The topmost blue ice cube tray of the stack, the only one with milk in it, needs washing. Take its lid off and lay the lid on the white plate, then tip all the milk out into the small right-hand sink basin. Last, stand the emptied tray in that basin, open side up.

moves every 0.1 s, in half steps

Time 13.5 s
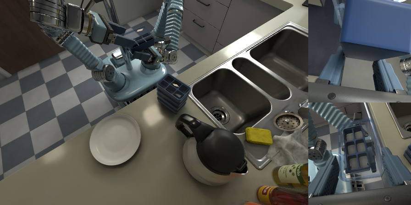C562 R470583362569564535545500411071e389590394 L469598365431440459449500586047e520594458

R427510405500534500500
R428528389500536500500
R435546384499534502500
R444562379499534502500
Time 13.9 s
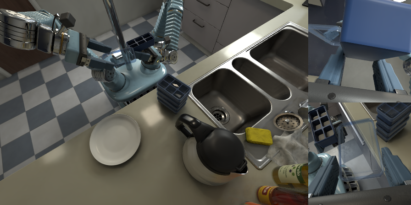C562 R456588340575564518523500403071e389590395 L469598365431440459449500586048e520594458

R452574379500532500500
R459580384500530500500
R464584387499528502500
R466584387497528501500
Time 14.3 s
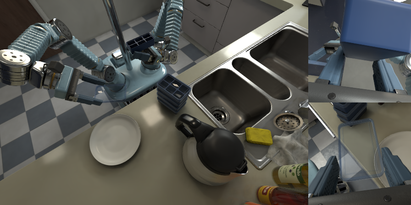C562 R447605315577564501501501400071e386592389 L469598365431440459449500586048e520594458

R467582390497528501500
R469576400500526500500
R476562418500520500500
R484542444499514502500
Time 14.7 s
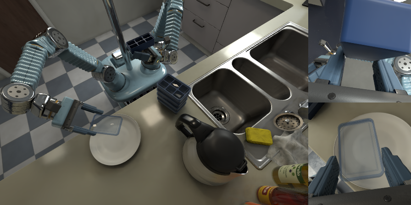C562 R440621295576564488484501401071e382595379 L469598365431440459449500586048e520594458

R491524467497510501500
R497508488
hold
hold
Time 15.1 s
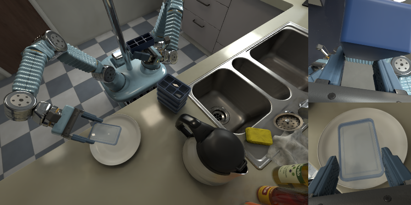C562 R439624290575564484480500402071e382596378 L469598365431440459449500586048e520594458

hold
hold
hold
R501496503
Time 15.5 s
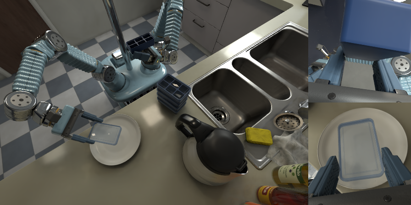C562 R439624290575564484480500402071e382596378 L469598365431440459449500586048e520594458

hold
hold
R513506500
R524518496
R529524496502500501500
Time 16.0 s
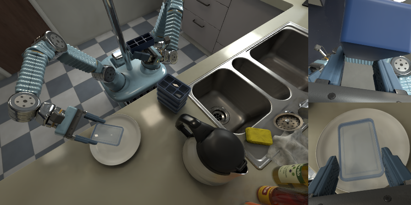C562 R442626289575564485480500402071e382596377 L469598365431440459449500586048e520594458

R526522497
R519518498
R513514500
R509512500
